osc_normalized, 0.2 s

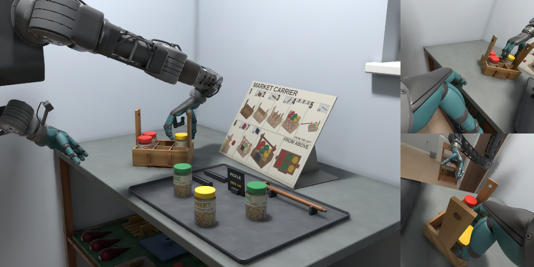R 563 -163 90, -11 -11 -99, -70 71 0, 57, tips 15 10 124, 24 82 125, 6 83 125, -10 41 59. L 193 -81 84, 40 -56 -72, -71 -69 15, 96, tips 15 12 123, 21 -106 124, 4 -106 125, -13 -107 122. Base. Camera -543 -1120 474, 76 60 -25, 62 -78 0

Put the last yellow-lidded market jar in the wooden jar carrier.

[0.000, 0.000, 0.006, 0.000, 0.000, 0.000, -0.20, 0.000, 0.000, 0.000, 0.000, 0.000, 0.000, 0.000, 0.000, 0.000, 0.000, -0.009, 0.027, 0.000, 0.000, 0.000, 0.000, 0.000, 0.000, -1.00, 0.000, 0.000, 0.000, 0.000, 0.000, 0.000, 0.000, 0.000, 0.000, 0.000, 0.000, 0.000, 0.000, 0.000, 0.000]
